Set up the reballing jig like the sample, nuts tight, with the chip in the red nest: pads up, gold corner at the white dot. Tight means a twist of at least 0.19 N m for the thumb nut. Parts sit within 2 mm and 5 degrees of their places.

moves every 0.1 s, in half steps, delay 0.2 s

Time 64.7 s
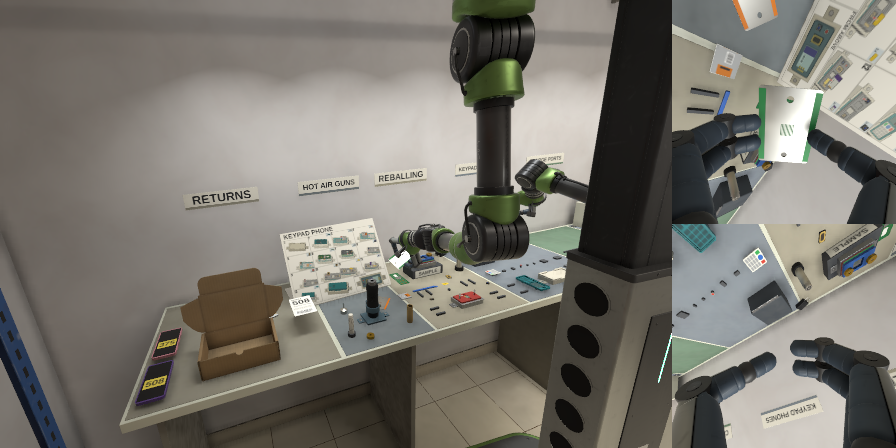C516 R664583538483570570404473503014t500484630i512515630m488515630e698553425 L562619527490582556440450562045t500532629i512470631m488470631e578555402

L621524446457528494500
L619526444455528496500
L619532442456526500500
L619536444456526502500
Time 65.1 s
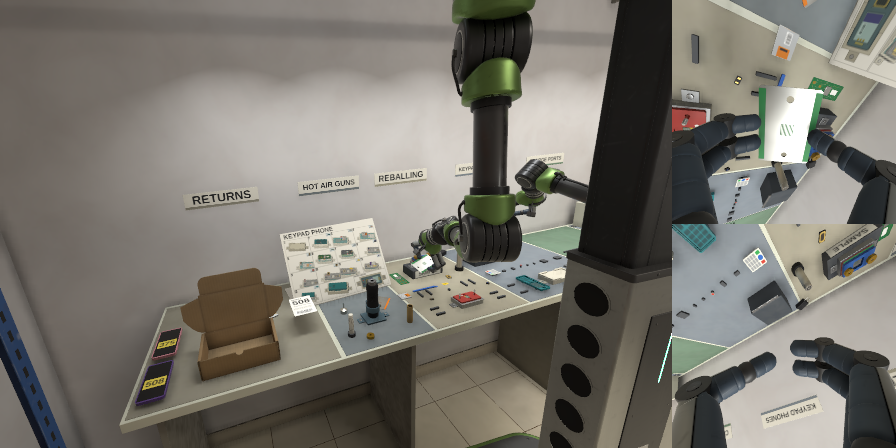C516 R664583538483570570404473503014t500484630i512515630m488515630e698553425 L582623518500593537450469581045t500532629i512470631m488470631e574554402

L617548444458522504500
L608556449462520504500
L588564457468516505500
L563566468476510504500
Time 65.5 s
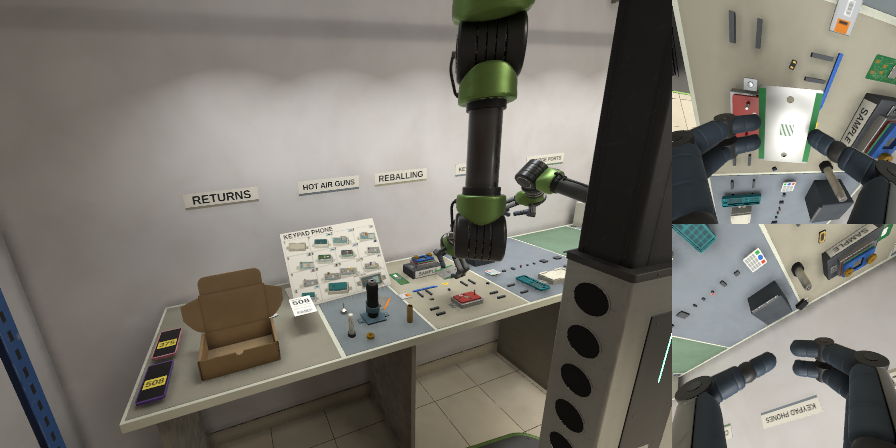C516 R664583538483570570404473503014t500484630i512515630m488515630e698553425 L602629509502599513462488592045t500532629i512470631m488470631e573556410

L536556478486506503500
L517540488
L506522495
hold
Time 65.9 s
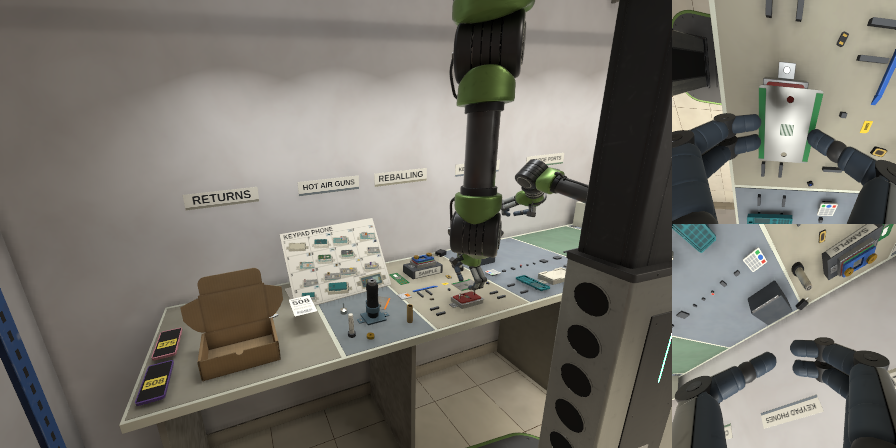C516 R664583538483570570404473503014t500484630i512515630m488515630e698553425 L612640503500600501468499595045t500532629i512470631m488470631e576556416

hold
hold
hold
hold
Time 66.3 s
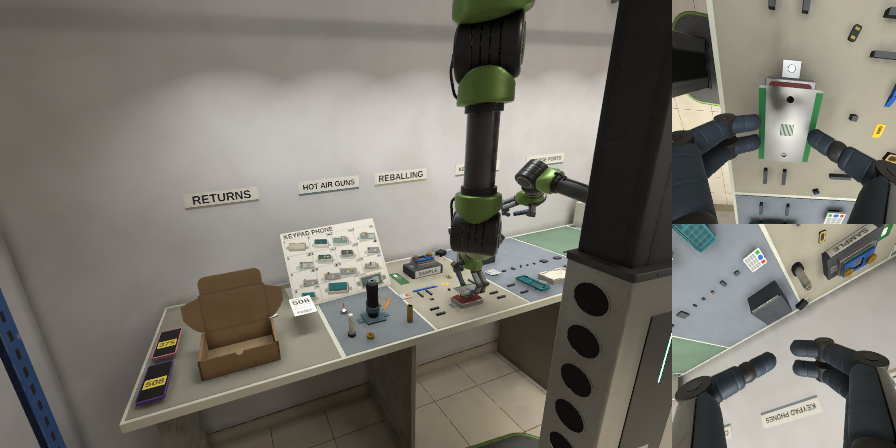C516 R664583538483570570404473503014t500484630i512515630m488515630e698553425 L612642503500600500469500595045t500532629i512470631m488470631e576556417

hold
L498500498
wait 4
L500498498
hold
hold
hold
L500500500
L500502500
L502506502500500498500
L502508502
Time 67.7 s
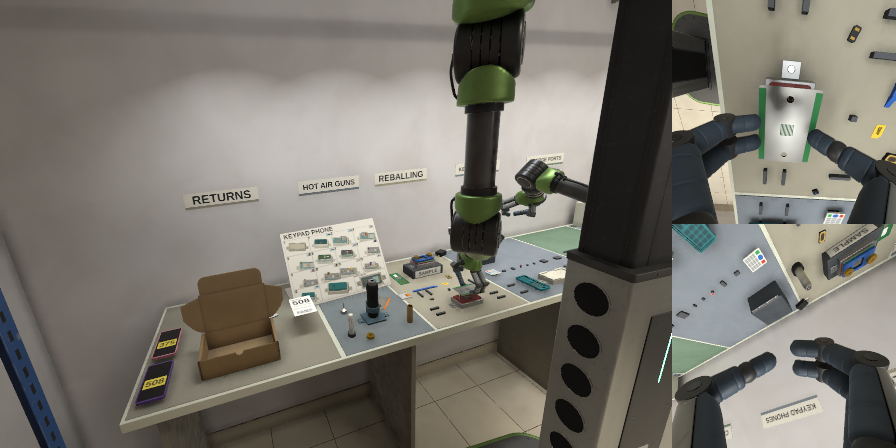C516 R664583538483570570404473503014t500484630i512515630m488515630e698553425 L612642503500600500469500595045t500532629i512470631m488470631e576556417

L502510500
L502510500t500495499i500504499m500505498
L502512498
L502512500
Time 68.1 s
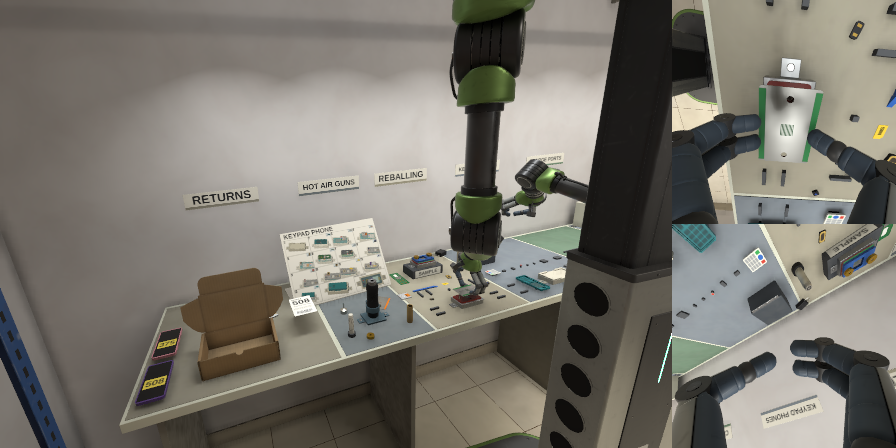C516 R664583538483570570404473503014t500484630i512515630m488515630e698553425 L612643503501600500468500595045t500532629i512470631m488470631e576556418

L500516498
L500518498
L500518498
L500518498
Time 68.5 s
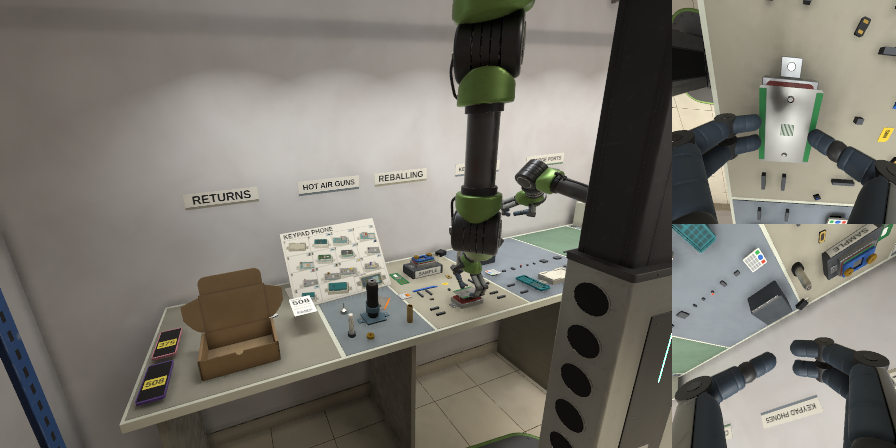C516 R664583538483570570404473503014t500484630i512515630m488515630e698553425 L613646503501600500469500595045t500532630i512470631m488470631e577556419

L500516498
L500518498
hold
Li500503500m500503500
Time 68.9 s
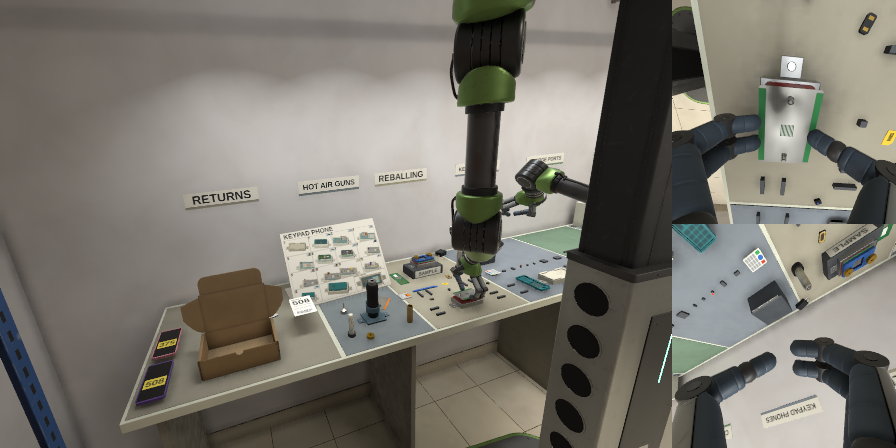C516 R664583538483570570404473503014t500484630i512515630m488515630e698553425 L613647504501600501468500595045t500531629i512470630m488470630e577556419

hold
hold
L500518498
L498520498
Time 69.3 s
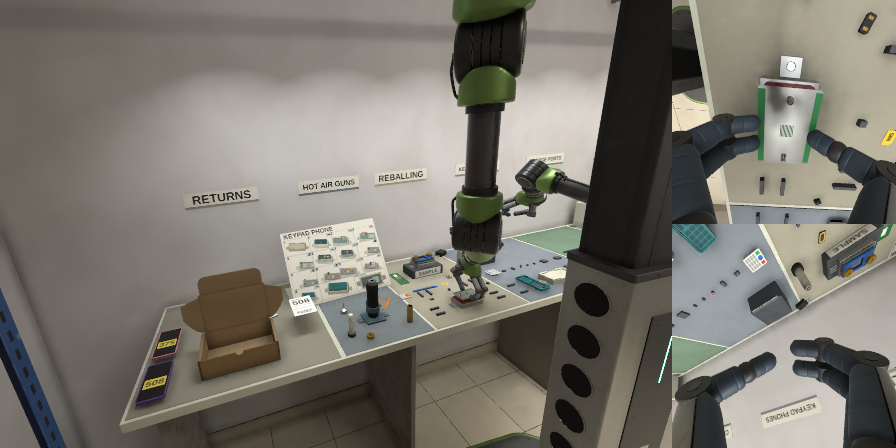C516 R664583538483570570404473503014t500484630i512515630m488515630e698553425 L613647504501600501468499595045t500531629i512469629m488469630e577556419

L498520496
L498520496498498500500
L499520494
L501520494
L502520496
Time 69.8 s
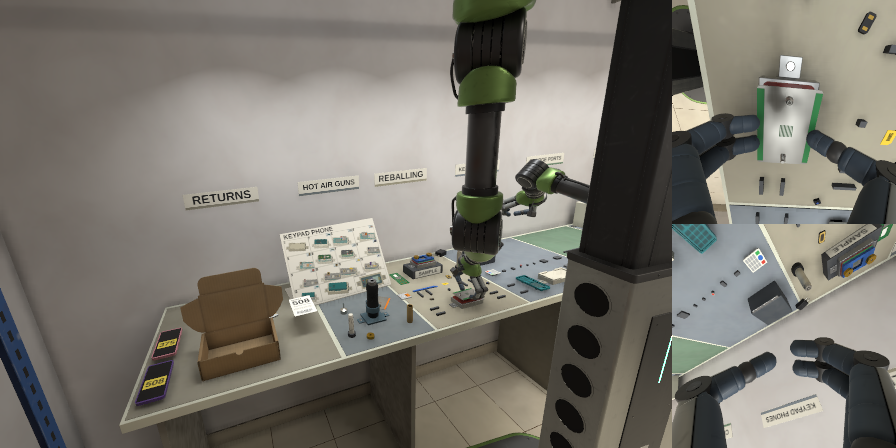C516 R664583538483570570404473503014t500484630i512515630m488515630e698553425 L613647504501600501468499595045t500531628i512469629m488469629e577556419

hold
L500520498
L500520498498502500500
L498520496
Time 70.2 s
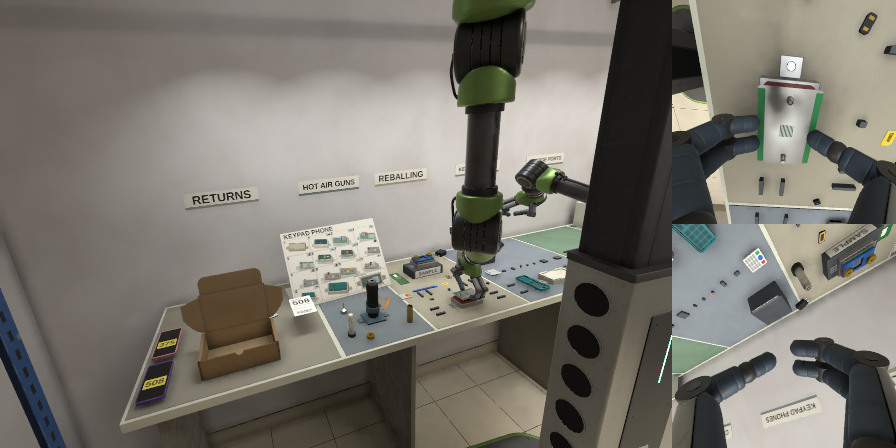C516 R664583538483570570404473503014t500484630i512515630m488515630e698553425 L613647504500600501468499595045t500531628i512469629m488469629e578556420

hold
L499520494498502498500
hold
L502520496
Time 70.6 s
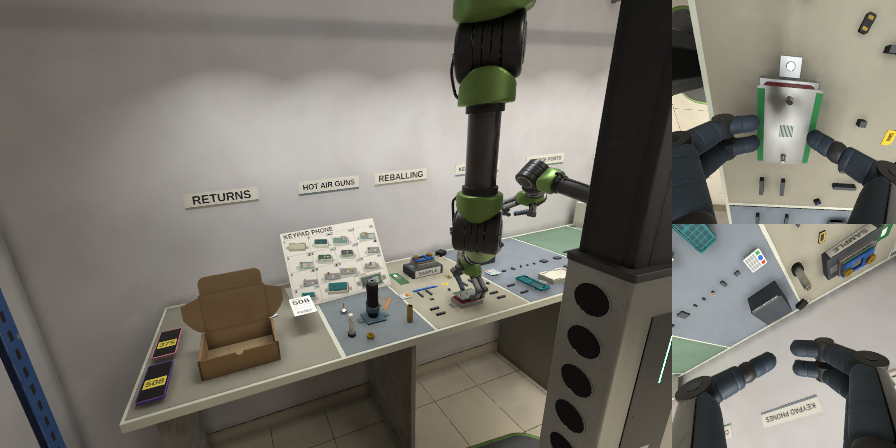C516 R664583538483570570404473503014t500484630i512515630m488515630e698553425 L613647504500600501468499595045t500531628i512469629m488469629e577556419

hold
hold
L500520496498500500500
hold
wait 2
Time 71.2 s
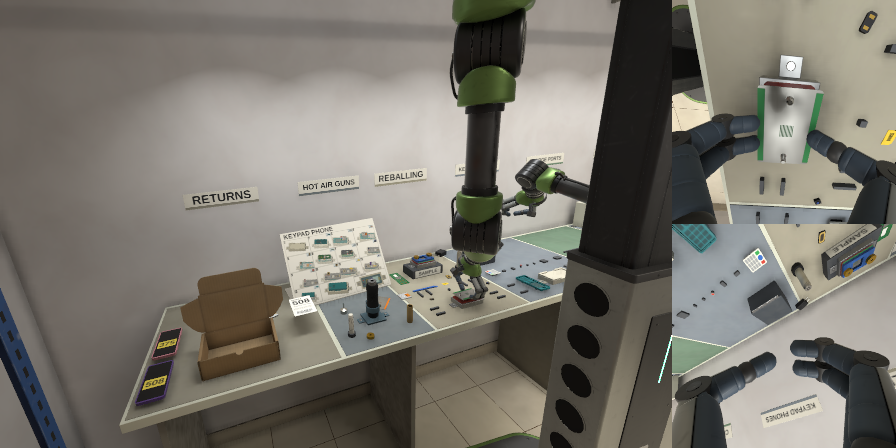C516 R664582538483570570404473503014t500484630i512515630m488515630e698553425 L613647504501600501468499595045t500531628i512469629m488469629e577556419

L500520498
hold
L498522498
L498522496498498500500
L500520496
hold
L502520496
L502520498
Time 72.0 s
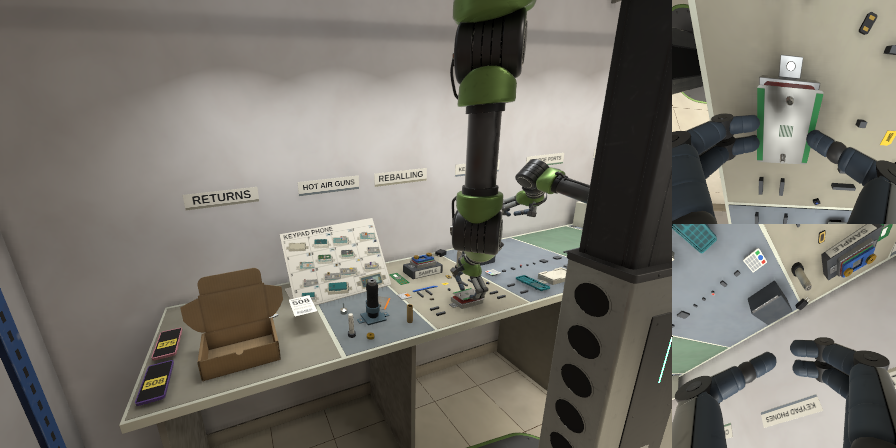C516 R664582538483570570404473503014t500484630i512515630m488515630e698553425 L613647504501600501468499595045t500531628i512469629m488469629e577556419

L500520498
L500520498498502500500
L498520498
L498520496
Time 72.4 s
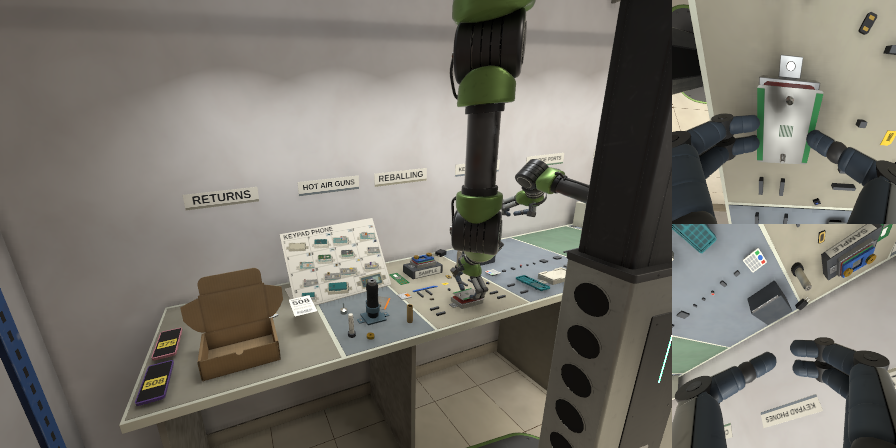C516 R664582538483570570404473503014t500484630i512515630m488515630e698553425 L613647504501600501468499595045t500531628i512469629m488469629e578556420

L500520496498502500500
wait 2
L502520498
hold
L500520498498500500500
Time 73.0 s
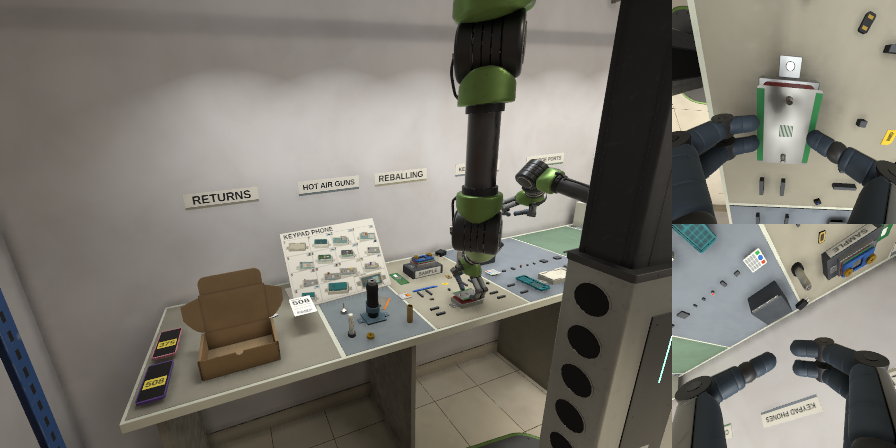C516 R664582538483570570404473503014t500484630i512515630m488515630e698553425 L613647504500600501469499595045t500531628i512469629m488469629e577556419

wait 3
L500518498
L500514496
L500506496
L500500496
L500496498
L500494498
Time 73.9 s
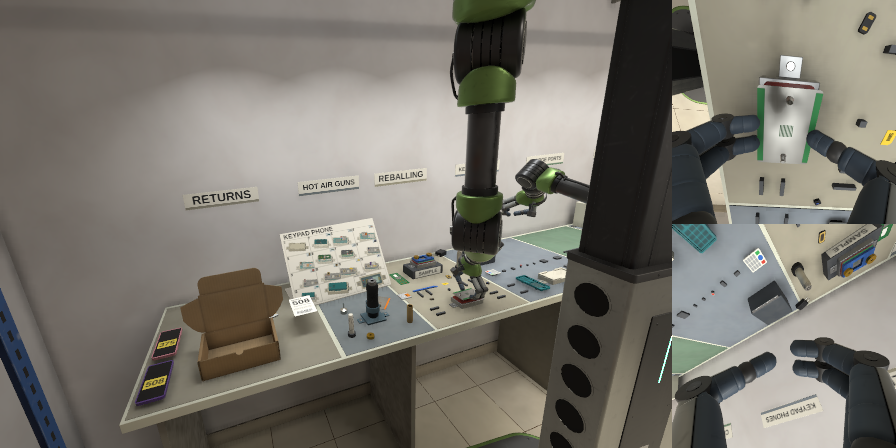C516 R664583538483570570404473503014t500484630i512515630m488515630e698553425 L613647504500600501468499595045t500531629i512469630m488469630e577557419

L500494498
hold
hold
hold
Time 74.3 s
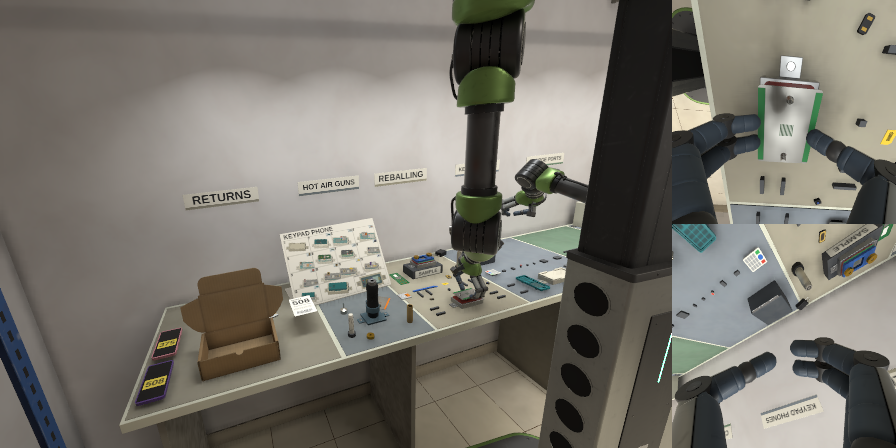C516 R664583538483570570404473503014t500484630i512515630m488515630e698553426 L613647504500600500469500595045t500531630i512469631m488469631e577556419

hold
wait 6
L500502498
hold
L500504498
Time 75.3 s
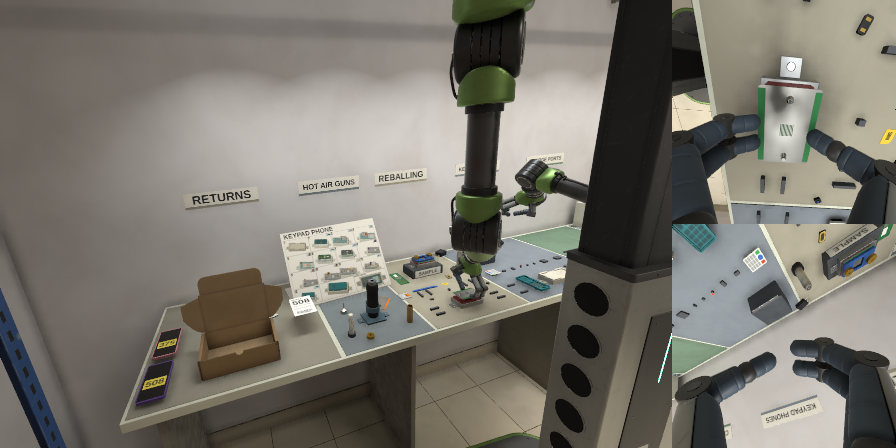C516 R664583538483570570404473503014t500484630i512515630m488515630e698553425 L613646504500600500469500595045t500531630i512469631m488469631e577556419

hold
hold
L500502498
hold
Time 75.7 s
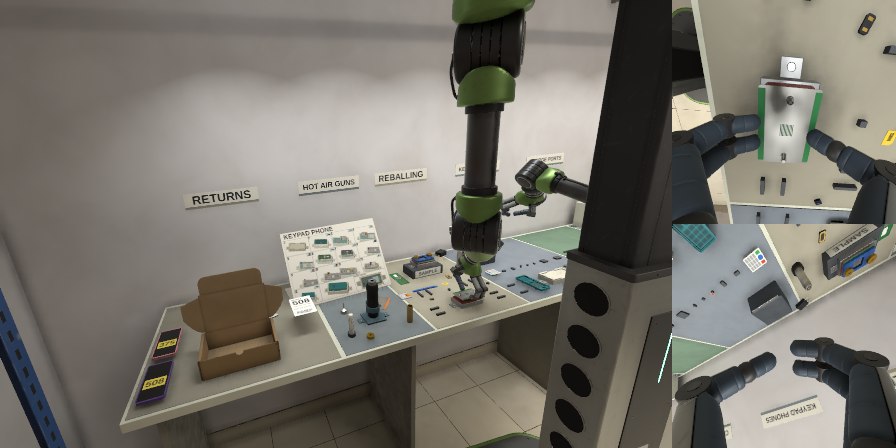C516 R664583538483570570404473503014t500484630i512515630m488515630e698553425 L613647504500600500469500595045t500531630i512469631m488469631e577556419

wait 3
L498502498
hold
L500502498
hold
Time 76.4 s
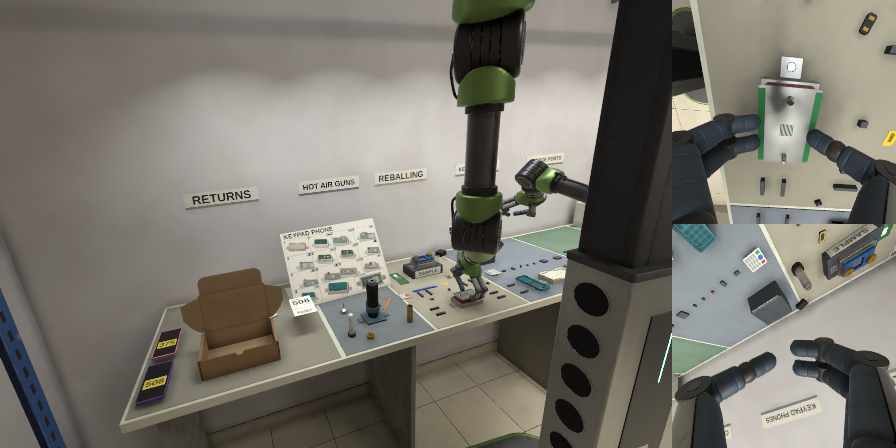C516 R664583538483570570404473503014t500484630i512515630m488515630e698553425 L612647503500600500469500595045t500531630i512469631m488469631e577556419

hold
L500500498
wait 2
L500502498
L500504498
L500506500
L500508500
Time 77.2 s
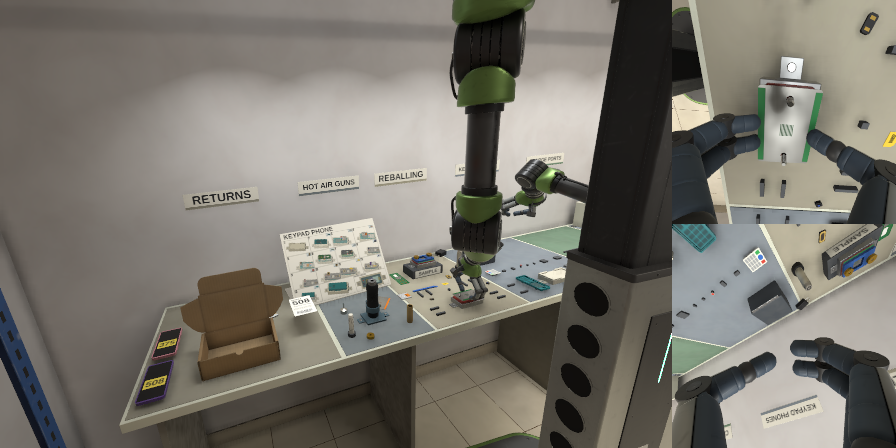C516 R664583538483570570404473503014t500484630i512515630m488515630e698553425 L612648503500600500469500595045t500531630i512469631m488469631e577556419

L500508500
L500506498
hold
hold
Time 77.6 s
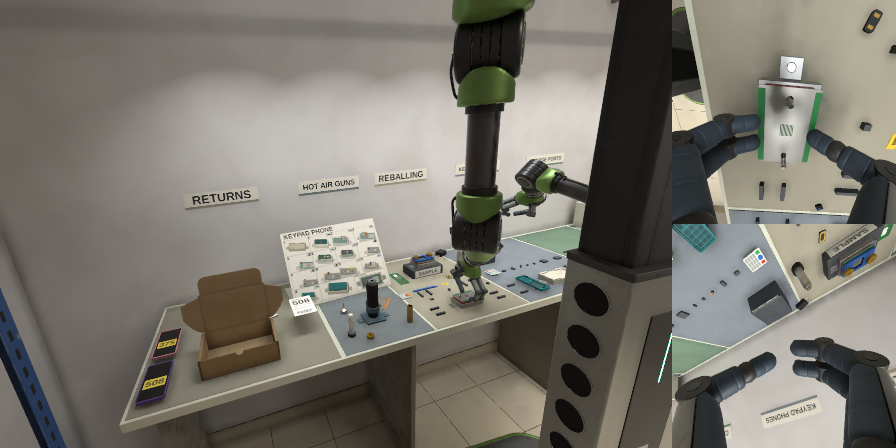C516 R664583538483570570404473503014t500484630i512515630m488515630e698553425 L613649504500600500469500595045t500531630i512469631m488469631e578556420

hold
Lt500499500i500501500m500501500
Lt500501500i500499500m500499500
Lt500503500i500498501m500498501
Lt500504503i500496504m500496504
L500502498t500505504i500496505m500496505
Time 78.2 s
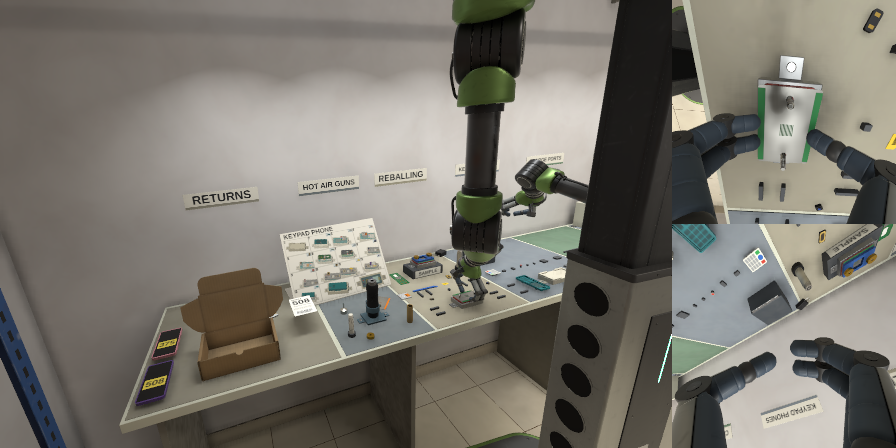C516 R664583538483570570404473503014t500484630i512515630m488515630e698553425 L613649504500600501469500595045t500531629i512469631m488469631e578556420

Lm500497503
Lt500505504i500499501
Lt500505503
Lt500506503
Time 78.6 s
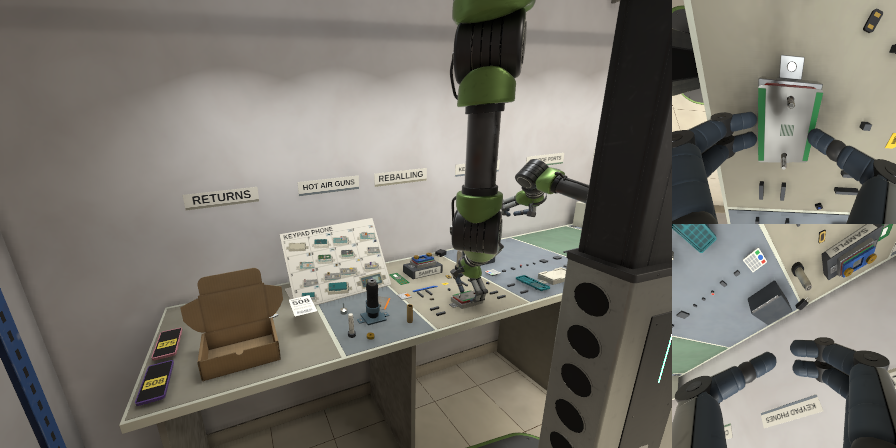C516 R664583538483570570404473503014t500484630i512515630m488515630e698553425 L613649504500600501469499595051t500532632i512465635m488465635e578556420

Lt500507503
Lt500507503
Lt500505502
hold
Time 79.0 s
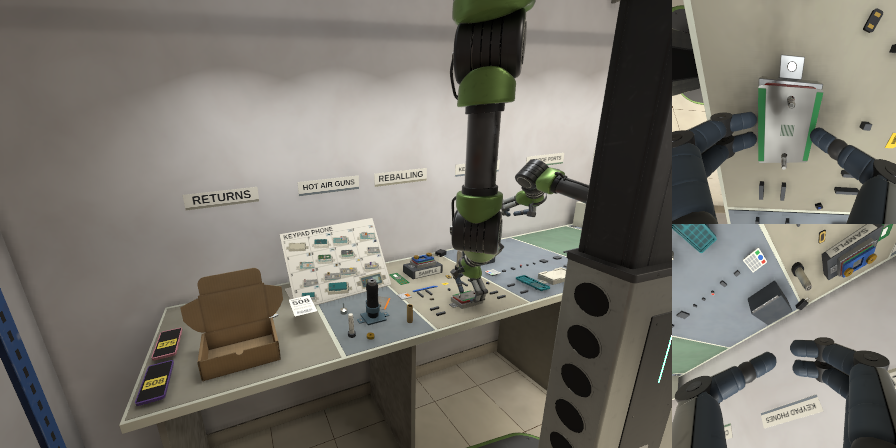C516 R664583538483570570404473503014t500484630i512515630m488515630e698553425 L613649504500600501469499595057t500539634i512465635m488465635e578556420

Lt500498499
Lt500497499
Rt500495505i500505505m500504505 Lt500496499
Rt500479515i500521515m500520515 Lt500497499
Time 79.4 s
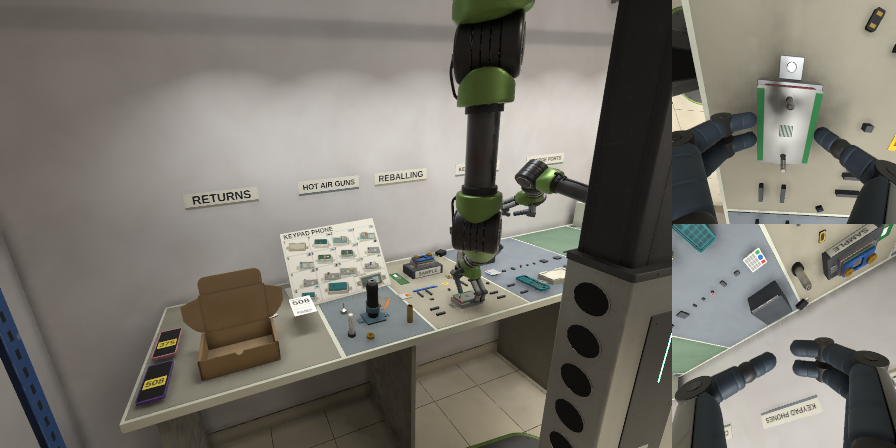C516 R664583538483570570404473503014t500484630i512515630m488515630e698553425 L613650504500600500469500595057t500539634i512465635m488465635e578556420

Rt500458518i500542518m500542518
Rt500450511i500550511m500550511
Rt500463503i500537503m500536503 Lt500498499
Lt500497499
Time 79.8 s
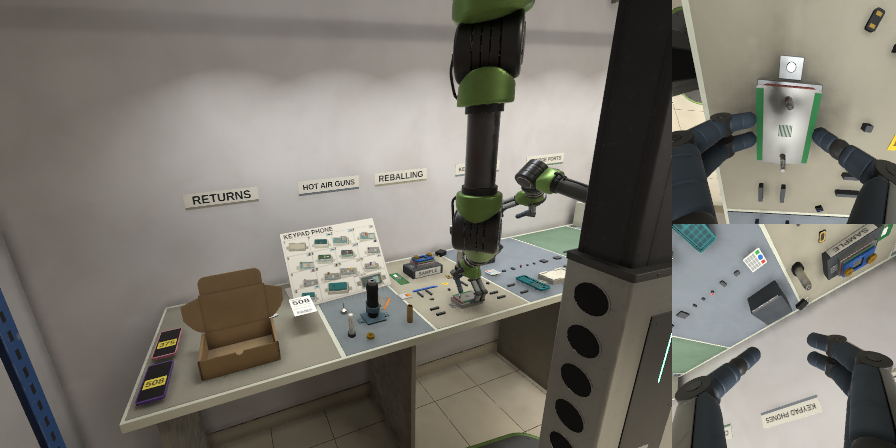C516 R664583538483570570404473503086t500448648i512551649m488551649e698553425 L613650504500600500469500595056t500537634i512465635m488465635e578556420

Rt500490498i500511498m500510498
Ri500506499
Rm500505499
L500498498
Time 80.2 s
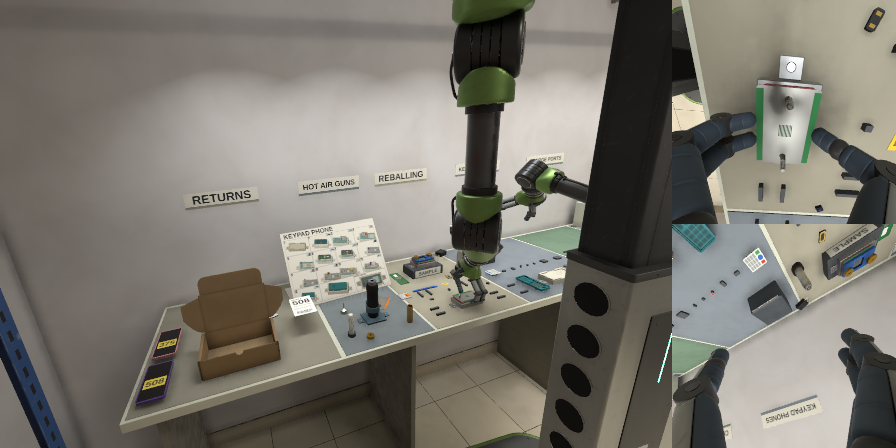C516 R664583538483570570404473503126t500426646i512573647m488572647e698553425 L613650504500600500469500595055t500537633i512465635m488465635e578556420

L500494498
L500484496
L500470496t500497500
L496446498504498500500t500498500
L492424501508494501500t500501501
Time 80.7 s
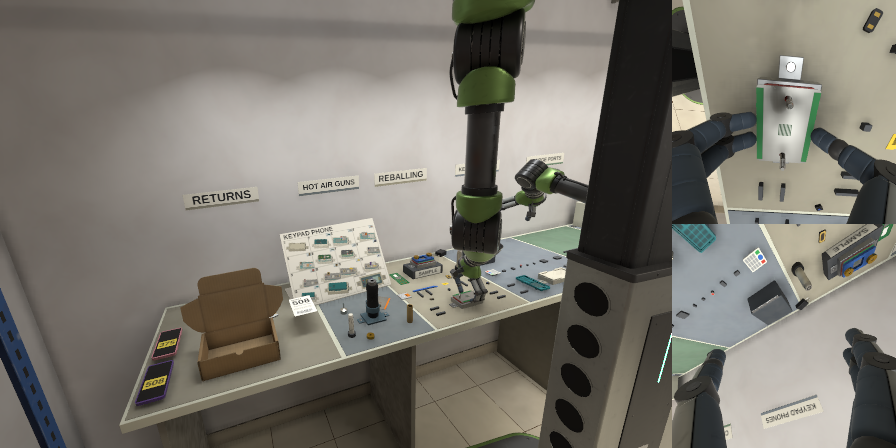C516 R664583538483570570404473503126t500425645i512574647m488574647e698553425 L612648504500600500469500595053t500535633i512465635m488464635e577556419

L480400504518490502500
L469384507527484505500t500499497i500503497m500503497
L455374508533480507500t500496496i500505496m500505496
L447370511537476506500i500505496m500505496
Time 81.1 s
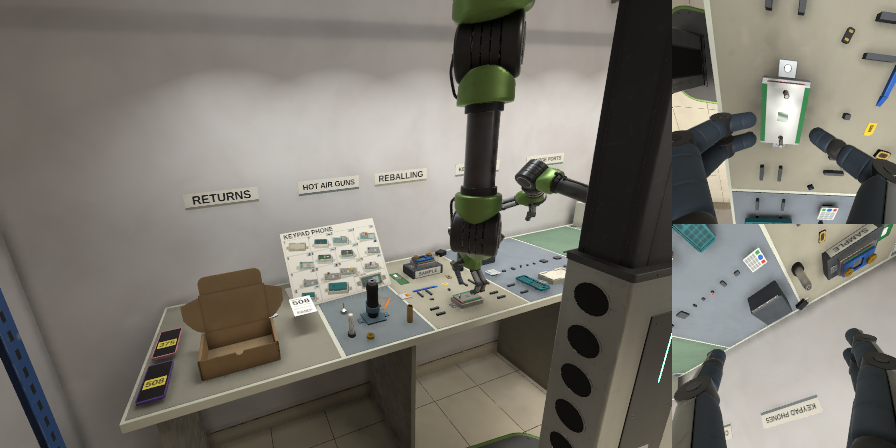C516 R664583538483570570404473503126t500425645i512574647m488574647e698553425 L611636504500600506465494594054t500535634i512465635m488465635e573556412

L437370514539476504500t500499500i500501500m500501500
L431372517538474502500t500500499i500500499m500500499
L424376520538474502500t500499499i500501499m500501499
L420380520536474500500t500499499
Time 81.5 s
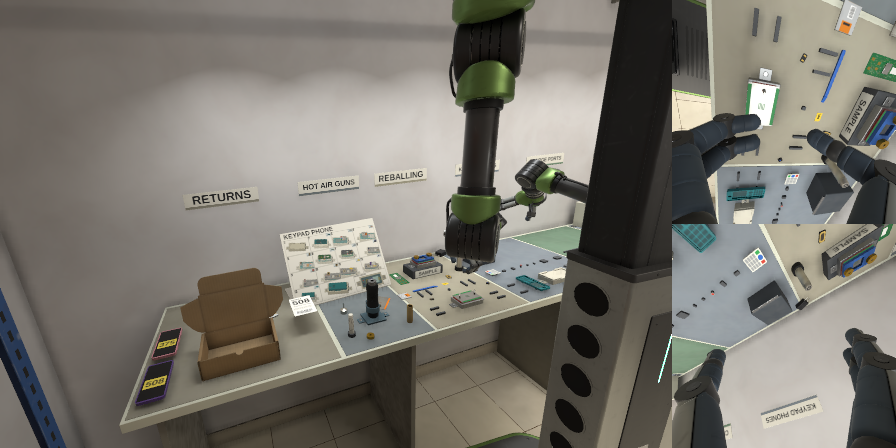C516 R664583538483570570404473503126t500425645i512574647m488574647e698553425 L602615507495597526454475585046t500532630i512469632m488469632e568554403

L412386523536476498500
L408388525536476498500
L404394524534476497500
L402396526534476497500
